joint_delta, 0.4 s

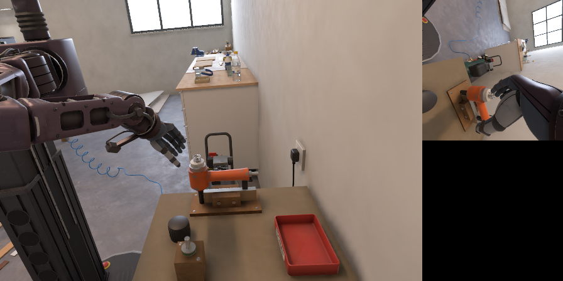R joints 94 89 -110 136 83 -36 -56, 373 -219 222, 52 -8 -85, 0 100 -9, 63, tips 13 1 105, 18 77 106, 3 77 106, -10 77 102, -23 78 91. Torso joints 721. Base. Camera 398 -809 524, 11 90 -41, 98 -15 -9

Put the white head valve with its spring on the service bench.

R499362525430527483729499t499500500i500501500m500500500r500500500l500501499 B500500500
